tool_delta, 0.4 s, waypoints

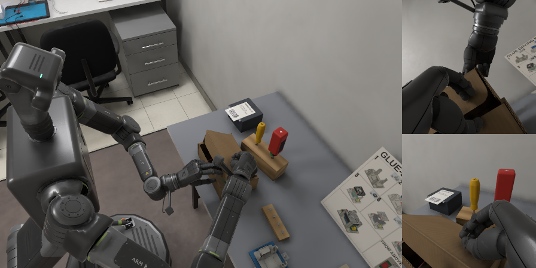R 123 886 631, -28 74 61, 76 -22 61, 0, tips 16 46 123, 24 55 126, 6 53 127, -10 41 62, -22 40 56. L 58 934 595, 88 41 24, -39 91 -11, 38, tips 15 -20 125, 24 -73 125, 6 -73 126, -10 -41 66, -21 -39 59. Base. Camera 1033, 0 76 65, 100 -1 0

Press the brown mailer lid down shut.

R498495506501500501500t500504499i499497499m500493497r500500500l500500500 L499502501498500501503t500500500i500500501m500494501r500500499l500500500 B500500500
